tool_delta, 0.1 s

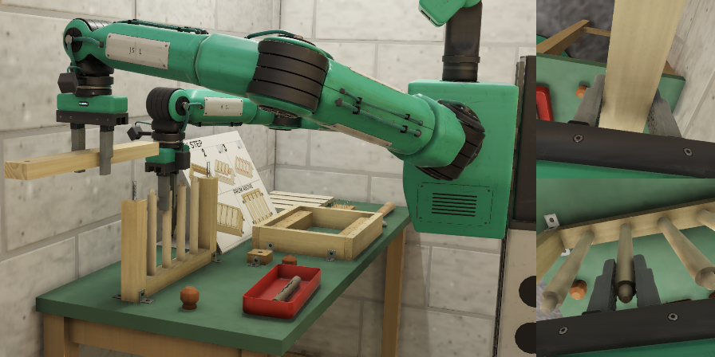R -201 304 1531, 0 100 1, 36 -1 93, 18. L -289 186 1234, 0 100 0, -93 0 36, 40. Camera 475, 1 16 99, 100 -3 0

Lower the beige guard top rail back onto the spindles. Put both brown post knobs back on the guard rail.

R501499503500500500526 L500500500500500500490
